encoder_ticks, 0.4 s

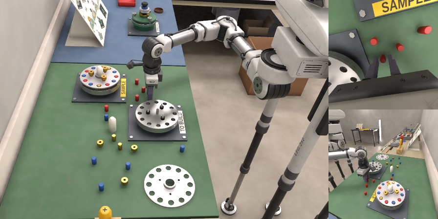R joints 79 95 -88 114 95 -89 34, 656 -170 886, 0 0 -100, 2 -100 0, 27. Torso joints 598. Base. Camera 743 895 1729, -11 -75 -65, -99 7 8
2952,3127,1042,3347,3130,1031,2432,27,598,0,0,2048

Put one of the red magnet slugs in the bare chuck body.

2952,3127,1042,3347,3130,1031,2432,0,598,0,0,2048
